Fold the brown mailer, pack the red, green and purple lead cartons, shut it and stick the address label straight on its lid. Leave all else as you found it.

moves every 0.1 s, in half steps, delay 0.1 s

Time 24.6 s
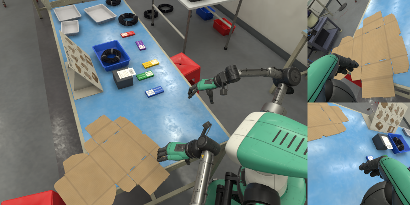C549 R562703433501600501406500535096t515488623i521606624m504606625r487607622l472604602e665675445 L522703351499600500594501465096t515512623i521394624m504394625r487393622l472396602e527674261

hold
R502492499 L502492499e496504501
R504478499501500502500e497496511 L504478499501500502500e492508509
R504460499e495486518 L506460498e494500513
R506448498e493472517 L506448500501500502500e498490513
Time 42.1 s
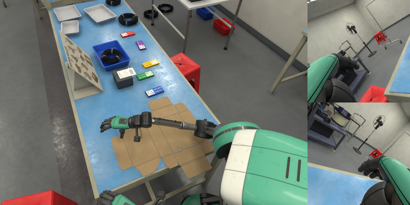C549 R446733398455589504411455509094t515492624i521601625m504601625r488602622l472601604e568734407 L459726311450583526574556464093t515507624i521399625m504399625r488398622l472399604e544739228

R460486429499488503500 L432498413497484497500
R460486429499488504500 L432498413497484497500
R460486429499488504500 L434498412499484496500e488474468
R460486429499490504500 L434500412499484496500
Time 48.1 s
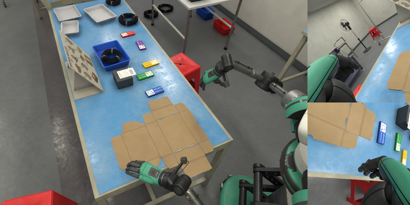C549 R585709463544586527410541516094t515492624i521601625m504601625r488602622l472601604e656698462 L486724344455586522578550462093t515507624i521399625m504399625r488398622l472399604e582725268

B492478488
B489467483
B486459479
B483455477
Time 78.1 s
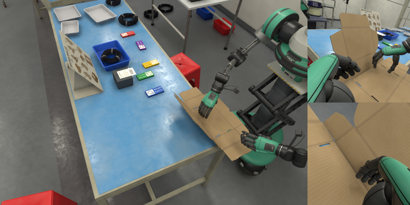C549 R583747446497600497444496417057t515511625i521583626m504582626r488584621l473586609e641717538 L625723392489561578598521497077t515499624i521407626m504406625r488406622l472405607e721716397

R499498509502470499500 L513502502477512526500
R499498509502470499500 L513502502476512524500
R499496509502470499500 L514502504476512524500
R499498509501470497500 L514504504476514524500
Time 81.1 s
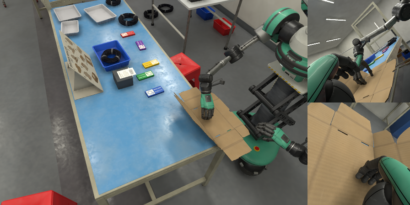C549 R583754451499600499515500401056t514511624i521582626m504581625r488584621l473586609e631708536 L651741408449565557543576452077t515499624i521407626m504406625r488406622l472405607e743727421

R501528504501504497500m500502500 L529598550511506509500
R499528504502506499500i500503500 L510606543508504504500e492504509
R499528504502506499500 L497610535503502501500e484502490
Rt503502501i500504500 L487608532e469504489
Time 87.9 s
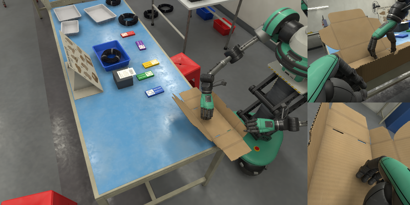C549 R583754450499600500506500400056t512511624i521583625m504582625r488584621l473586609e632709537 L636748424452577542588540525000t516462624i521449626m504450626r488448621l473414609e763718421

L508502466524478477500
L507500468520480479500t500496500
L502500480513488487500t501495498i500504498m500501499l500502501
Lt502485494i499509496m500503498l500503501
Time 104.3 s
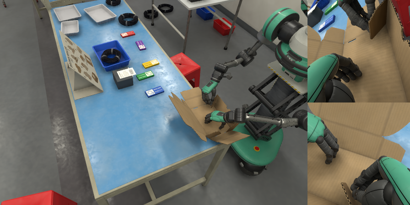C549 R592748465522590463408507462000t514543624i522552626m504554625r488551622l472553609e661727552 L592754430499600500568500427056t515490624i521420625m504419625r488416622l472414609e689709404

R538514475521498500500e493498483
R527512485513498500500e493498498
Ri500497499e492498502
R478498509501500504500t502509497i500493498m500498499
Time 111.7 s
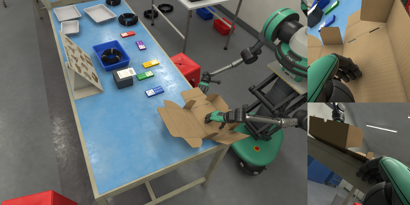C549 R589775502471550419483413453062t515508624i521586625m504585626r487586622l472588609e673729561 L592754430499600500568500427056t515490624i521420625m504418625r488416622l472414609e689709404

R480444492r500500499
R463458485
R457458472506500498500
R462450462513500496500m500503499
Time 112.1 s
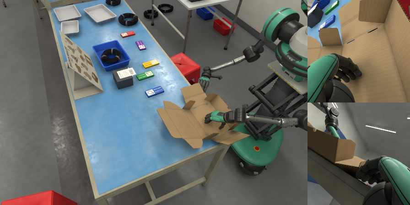C549 R586762501470550419483414453062t515508624i521586625m504584626r487586621l472588609e676728564 L592754430499600499568500427056t515490624i520419625m504418625r488416622l472414609e689709404

R482444451524500490500
R500442443534500487500
R512452439537500486500m500502500e472468568
R517468436536500486500i500501500m500500501e450460565
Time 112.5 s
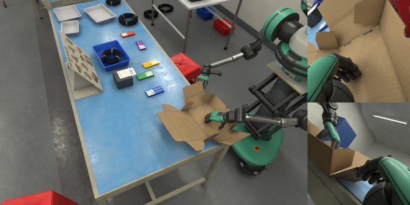C549 R582752492474565428478424439062t515508624i521585625m504586625r487586621l472588609e673725570 L592754430499600499568500427056t515489624i520418625m504418625r488416622l472414609e689709404

R521482434536500486500e434454551
R524488444534500489500m500499500e434456536
R538488494523496493500e471458547
R555488547513492494500t500503500i501498500m500497500r500497500l500497500
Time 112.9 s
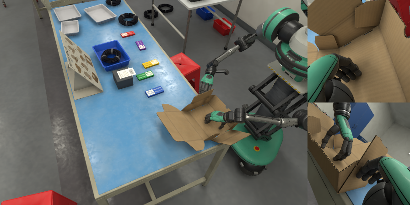C549 R586748480480583448472444422061t515508624i520583625m504586626r487586621l472588609e661716581 L592754430499600499568500427056t515490624i520418625m504418625r488416622l472414609e689709404

R563488578507490496500t500508500i501492500m500492500r500491500l500492500
R560484581508488498500t500512500i501489500m500488500r500488500l500489500
R544468566511486496500t500505500i500498500m500499500r500494500l500495500
R526448540517484494500t501516498i500493499m500496499r500496500l500496500
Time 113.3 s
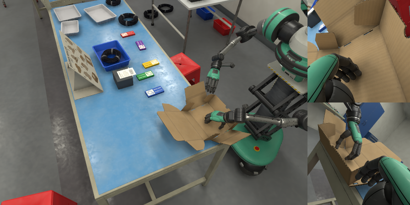C549 R598745490485587452475450417052t515513624i521579625m504581625r487580621l472582610e666706596 L592754430499600499568500427056t515489624i521418625m504418625r488416622l472414609e689709404

R497428503521484493500t500501500i500498500m500497500
R473414475525482494500t500505499i500495499m500496499
R452414457526482496500t501515496i500490498m500493499e404510445
R445428448525478500500t500498500i500501500m500499500e405532415
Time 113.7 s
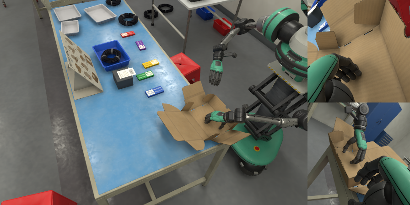C549 R601731495493593465484464408036t515522624i521572625m504574625r487574621l472576609e657695601 L592754430499600499568500427056t515489624i520418625m504418625r488416622l472414609e689709404

R438458440520474504500e408532397
R431484436518470509500
R430506434514468510500
R430514434511468513500
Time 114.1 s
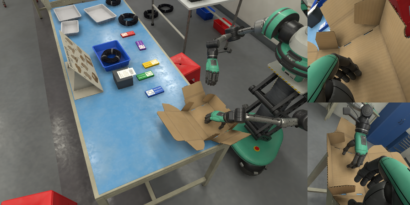C549 R589722485496598480502480402036t515522624i521573625m504573625r487574621l472576609e638701581 L592754430499600499568500427056t515489624i521418625m504418625r488416622l472414609e689709404

R428520435511468513500
R428522435511468513500
R428522435511468513500
R434520439508470512500
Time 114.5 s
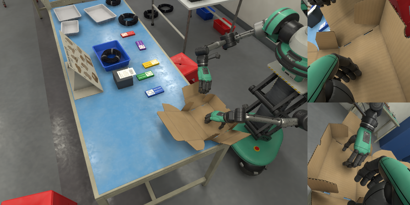C549 R574726472492599486526489404037t515521624i521573625m504573625r487574621l472576609e625699559 L592754430499600499568500427056t515489624i521418625m504418625r488416622l472414609e689709404

R456514462505482509500
R482506485
R496502499501500502500
hold
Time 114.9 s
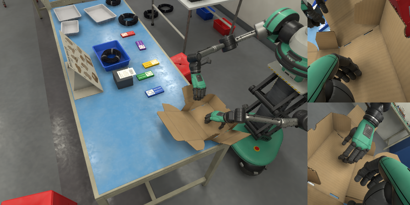C549 R565728464488599490540495409038t515521624i521573625m504573625r487574621l472576609e620693544 L592754430499600500568500427056t515489624i521418625m504418625r488416622l472414609e689709404

hold
R493508492495494510500t500502500i500498500m500498500r500498500l500498500
R489514487492488520500i500499500m499500500r500497500l500496500
R486530483492488520500t501507499i500497500m500499500
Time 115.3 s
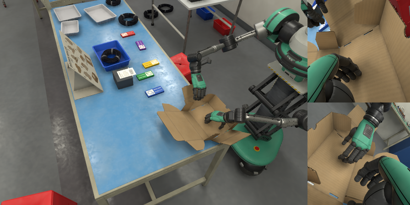C549 R565728464487599489541495409037t515521624i521573625m504573625r487574621l472576609e620693544 L592754430499600499568500427056t515489624i521418625m504418625r488416622l472414609e689709404

R484546484494492513500t500499500i500501500m500501500
R485556486t500505500i500497500m500498500
R486554488t499499501i500499500
R486554488501500502500t500502500m500499500
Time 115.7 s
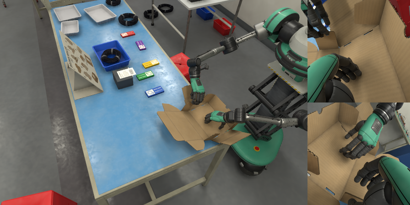C549 R562736461477596483548496412033t515524624i521571625m504572625r487571621l472572609e621696542 L592754430499600499568500427056t515489624i521418625m504418625r488416622l472414609e689709404

R486550490t501509498i500495499m500497499
R491532492t500499500i500500501m500499500
R495512497i500501501
hold
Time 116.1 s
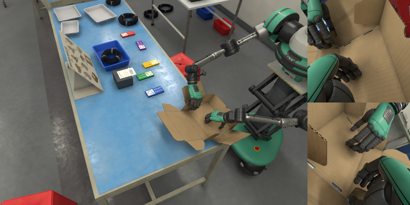C549 R560746459476596483548496412024t516530623i521567625m504569624r487571621l472572609e622696536 L592754430499600499568500427056t515489624i521418625m504418625r488416622l472414609e689709404

Rt500501501i500496500m500498501r500498500l500497500
Rt500504500i500493499m500496500r500496500l500495500
Rm500495500l500495500
Rt500505500i500494500m500495500r500496500l500495500
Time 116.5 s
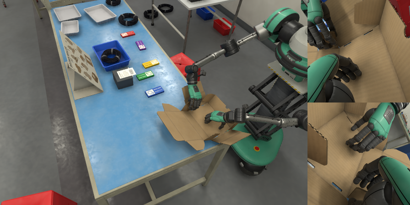C549 R560746459476596483548496412028t515526624i521568626m504569625r487570621l472571609e622696536 L592754430499600499568500427056t515489624i521418625m504418625r488416622l472414609e689709404

Rm500495500r500496500l500494500
Rt500503500i500496500m500495500r500496500l500494500
Rt500504500i500494500m500495500r500496500l500494500
Rt500504500m500495500r500496500l500494500
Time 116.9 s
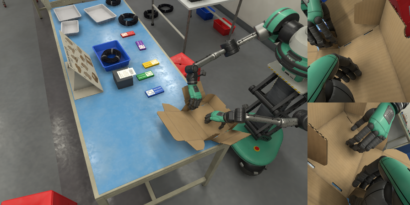C549 R560746459476596483548496412015t515531624i521560626m504562625r487564621l472563610e622696536 L592754430499600499568500427056t515489624i521418625m504418625r488416622l472414609e689709404

Rt500504500i500495500m500495500r500496500l500494500
Rt500504500i500494500m500495500r500496500l501494500
Rt500505500m500495500r500496500
Rt500505500m500495500r500496500
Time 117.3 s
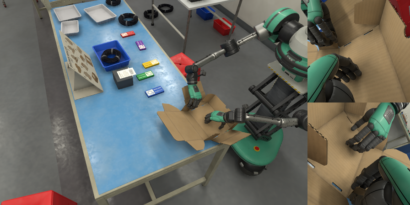C549 R560746459476596483548496412005t515535624i521555626m504556625r487560621l472556610e622696536 L592754430499600499568500427056t515489624i521418625m504418625r488416622l472414609e689709404

Rt500503499i500496499m500499500r500494500l500497500
Rt500509496i499493497m500499498r500490500l500496500
Rt501515494i499490496m501497498
Rt502518493i499490496m501497498r501495499
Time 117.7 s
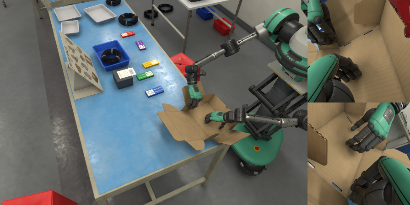C549 R560746459476596483548496412000t515537625i522552626m504553626r487554621l472552610e622696536 L592754430499600499568500427056t515489624i521418625m504418625r488416622l472414609e689709404

Rm500497499l501498499
Rr501496498
Rr501497499
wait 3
R508506498505510509500
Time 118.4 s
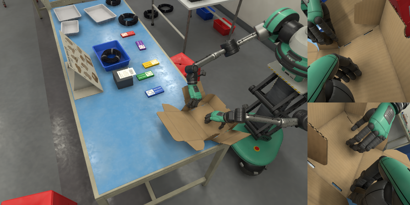C549 R560746459476596483548496412000t515537624i522550625m504551624r488551622l472550610e622696536 L592754430499600499568500427056t515489624i521418625m504418625r488416622l472414609e689709404

R517510494510518518500
R523514494509522522500
R523518494507524521500
R523520493506528519500
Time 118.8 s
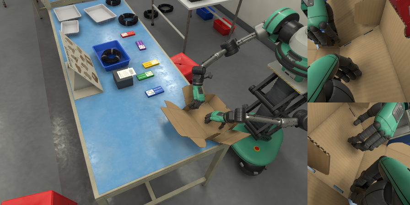C549 R563747458462592492537507408000t514537624i522549625m504551624r488551622l472551610e624700543 L592754430499600499568500427056t515489624i521418625m504418625r488416622l472414609e689709404

R520522491504530518500t504518494i498493497r500496498l502498499
R518522492499530517500
R515524493497530516500
R512524492492532513500t507519493i500494498l500498499
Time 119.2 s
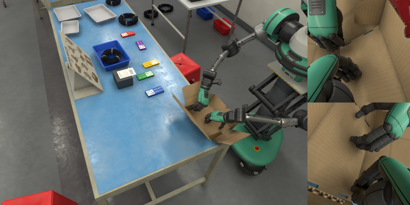C549 R566750457449586502517512402000t512537624i520549625m504551624r487551622l474551610e628706548 L592754430499600500568500427056t515489624i521418625m504418625r488416622l472414609e689709404

R511522490489532512500
R508522493487530511500t508519493l498499500
R506520494487528511500i499493497l498499500
R504516494491518505500e519518500
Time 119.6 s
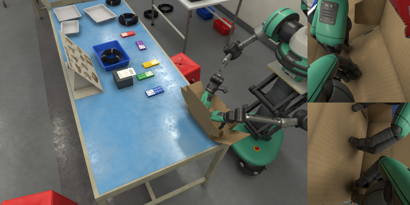C549 R568753455442581506496505400000t514537624i521549625m504551624r487551622l473552610e634712549 L592754430499600500568500427056t515489624i521418625m504418625r488416622l472414609e689709404

Rt507518493l499497499
R502512499499504498500i500496498r501495498
hold
hold
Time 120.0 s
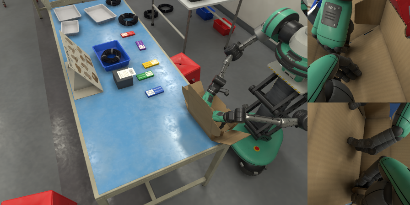C549 R568753454440580508490502401000t513536624i521548625m504551624r487551622l472552610e636714549 L592754430499600499568500427056t515490624i521418625m504418625r488416622l472414609e689709404

R501520502t509523491i500495498
R503526501t510532485i499490496m501496498r502494497
R503534501t510533484
R503540501t505532485i498486493m501495497r501495498l500496499
R501540504r500496498
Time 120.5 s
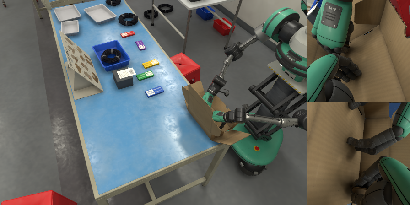C549 R568753454439579507490501401000t513536624i521547624m505550624r488550622l472552610e637714548 L592754430499600499568500427056t514489624i521418625m504418625r488416622l472414609e689709404

hold
hold
hold
R502528512508490485500 L502526499
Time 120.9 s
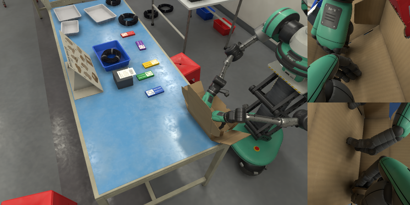C549 R568753454439579507490501401000t513535624i521546624m505549623r487550622l472551610e637714548 L592754430499600499568500427056t514489624i521418625m504418625r488416622l472414609e689709404

R500516519513478477500 L502528499
R497506522516472472500
R494496521514472472500
R491490518510470474500
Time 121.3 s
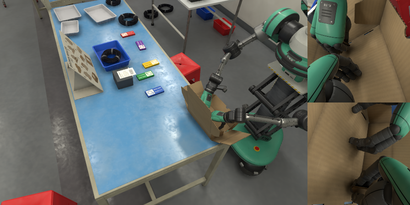C549 R568753456447585505503508400000t513537624i522548625m505550623r487550621l472550610e631709550 L592754430499600499568500427056t514490624i521418625m504418625r488416622l472414609e689709404

R485486513505470475500
R480486511502470474500 L505528496
R478486509500472473500t505523491i497489495m500496498r501497499l501499499
R475486508497474472500t501508498i499496499m500498500r500499500l500499500
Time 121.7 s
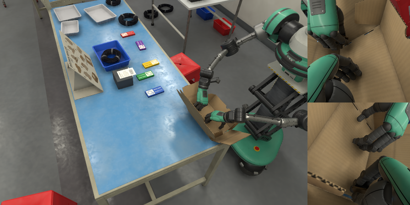C549 R567751459462592500526511404000t513538624i522548625m505550623r487550622l472550610e626703547 L592754430499600499568500426056t514490624i521418625m504418625r488416622l472414609e689709404

R475488508494476475500t500499500i501500500m500501500r500500499l501500500
R480494504495484485500t500499500i501501500r500501499l500501500
R489500499t500499500i501502500m500502500r500502499l501501499
Rt500499499i501506501m500503500r500503500l500503500
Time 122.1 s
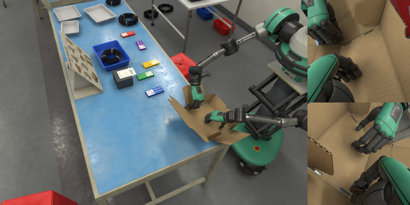C549 R564748460478597492543503410000t513534625i522547625m505551624r487551621l472551610e622697540 L592754430499600499568500426056t514490624i521418625m504418625r488416622l472414609e689709404

Rt500496499i502509500m500506500r500507500l500505500
Rt501490499i502519499m500512501r501510500l499518500
Rt502491500i500518499m499512501r501509500l499515500
Rt502496500i499512500r500509501l500507500
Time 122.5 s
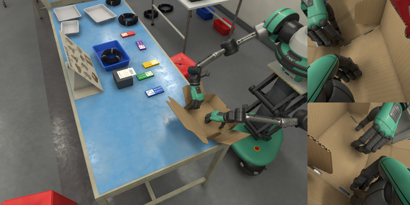C549 R564748460478597492543502410007t513532624i523552626m505556624r487556621l473555610e622697539 L592754430499600499568500426056t514490624i521418625m504418625r488416622l472414609e689709404

Rt501501501i498504501m499504501l501504500
R497504497
Rr500501500
hold
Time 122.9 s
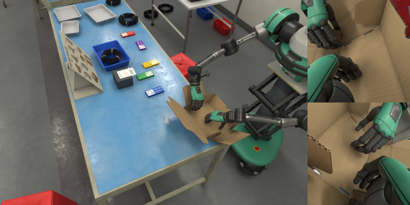C549 R564748460478597492543502410026t515526624i522567625m504567625r487567622l473569610e622697539 L592754430499600500568500426056t515490624i521418625m504418625r488416622l472414609e689709404

R497502499
R495498497501500496500t500501500i500499500m500499500r500499500l500499500
R490492495501500491500
R489490493501498491500
hold
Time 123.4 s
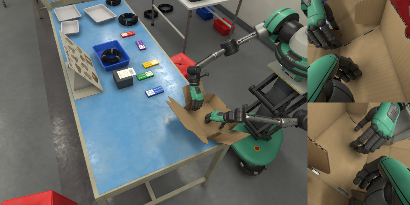C549 R563747460481598492543501410024t515527625i521566625m504566625r487566622l473569610e621695537 L592754430499600499568500426056t514490624i521418625m504418625r488416622l472414609e689709404

R497500499
hold
Rt500506500i500496500m500495500r500494500l500495500
hold
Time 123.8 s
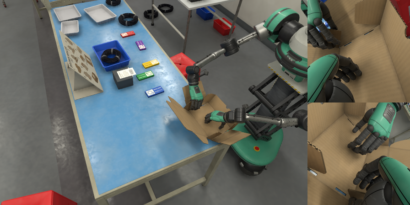C549 R563746459483598493544501410023t515528625i521566625m504566625r487566622l473569610e621694535 L592754430499600499568500426056t515490624i521418625m504418625r488416622l472414609e689709404

Rt500506500i500496500m500495500r500494500l500494500
Rt500506500i500495500m500495500r500494500l500494500
Rt500506500m500495500r500494500l500494500
Rt500506500i500495500m500494500r500494500l500494499
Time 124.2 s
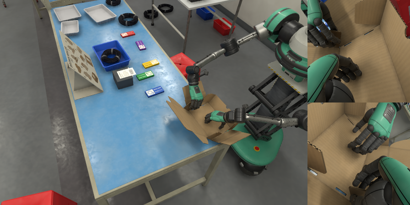C549 R563746459483598493544501410011t515534625i521561625m504560626r487559622l473562610e621694535 L592754430499600500568500426056t515490624i521418625m504418625r488416622l472414609e689709404

Rt500506500i500495500m500494500r500494500l500494499
Rt500505500i500495500m500494500l500495500
Rt500502499i500495500m500499499r500499499
Rt500504499i500498500m500498499r501497499l500497500
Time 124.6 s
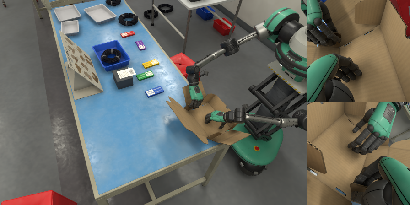C549 R563746459483598493544501410001t515539626i521555626m504554626r487553623l473554609e621694535 L592754430499600500568500426056t515490624i521418625m504418625r488416622l472414609e689709404

Rt501513495i499496498m500497498l500497500
Rt502521492i499493496m500494497r501497499
Rt503525490i499490496m501493497r501496498
Ri499490496r501495498l501497499
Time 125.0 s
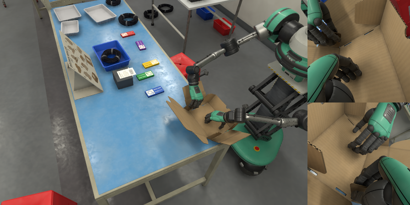C549 R563746459483598493544501410000t515540625i521554625m504553626r487553623l472552610e621694535 L592754430499600500568500426056t515490624i521418625m504418625r488416622l472414609e689709404

hold
Rr500496498
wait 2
R503508497501514510500
R513512494502526520500
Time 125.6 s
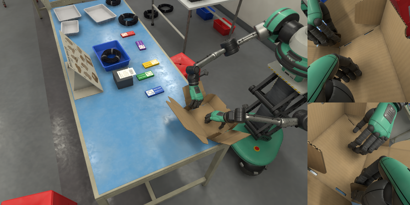C549 R563746459483598493544501410000t515541625i521554625m504553626r487552622l472552610e621694535 L592754430499600500568500426056t515490624i521418625m504418625r488416622l472414609e689709404

R518516492502530527500
R517518493500530527500
R516520491498532526500t503523490l502496499
R516522491495532525500
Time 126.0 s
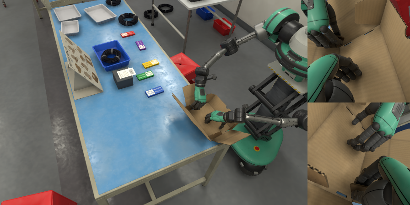C549 R565748458467594499529509405000t515541625i521553625m504553626r487553622l472552610e624701545 L592754430499600500568500426056t514490624i521418625m504418625r488416622l472414609e689709404

R514522491493532523500
R511522490490532522500
R510522491488534521500
R510520491487532519500
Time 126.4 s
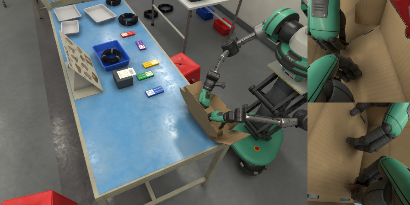C549 R568751456449586505504508400000t514540625i521553625m504553626r487552622l473552610e629707550 L592754430499600500568500426056t515490624i521418625m504418625r488416622l472414609e689709404

R506514494489520512500
hold
hold
R499504498
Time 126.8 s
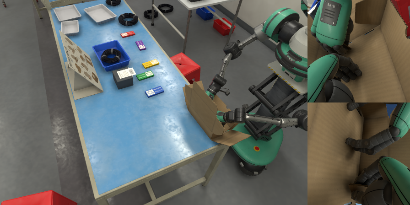C549 R569753455441580507489501401000t514540625i521553625m504553626r487552622l474552610e634712551 L592754430499600500568500426056t514490624i521418625m504418625r488416622l472414609e689709404

R499506498t505527488i500490495m500493496l500497498
R499514498t506531485i499487494m500492496
R500524500t506532484l499496499
R500532500l499498499
